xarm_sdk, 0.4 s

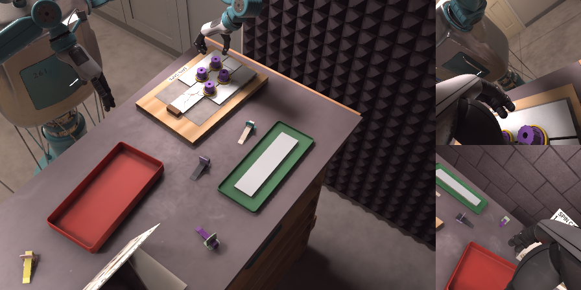R 509 -27 250, 0 0 -100, 100 0 0, 96, tips 15 -12 123, 21 106 124, 4 106 125. L 472 409 98, 0 -1 -100, 82 57 -1, 48, tips 15 -15 124, 24 -79 125, 6 -79 125. Base. Camera 1371 -375 1130, -47 40 -79, 69 73 -3
right.set_servo_cartesian([508.5, -27.1, 250.1, 180.0, 0.0, 90.0])
right.set_gripper_position(850)
right.move_thumb(15.0, -12.0, 123.1)
right.move_index(21.2, 105.6, 124.3)
right.move_middle(4.0, 106.3, 125.3)
left.set_servo_cartesian([472.2, 409.3, 97.8, -179.6, 0.3, 124.5])
left.set_gripper_position(429)
left.move_thumb(15.3, -15.3, 124.0)
left.move_index(23.6, -78.8, 125.2)
left.move_middle(6.0, -78.7, 124.8)
base.move(0.0, 0.0, 0.0)

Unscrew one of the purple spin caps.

right.set_servo_cartesian([508.5, -27.2, 249.6, 180.0, 0.0, 90.0])
left.set_servo_cartesian([474.4, 410.4, 90.4, -179.8, 0.0, 108.3])
left.set_gripper_position(433)
left.move_thumb(15.4, -15.0, 124.0)
left.move_index(23.4, -78.8, 125.1)
left.move_middle(6.0, -79.0, 124.9)
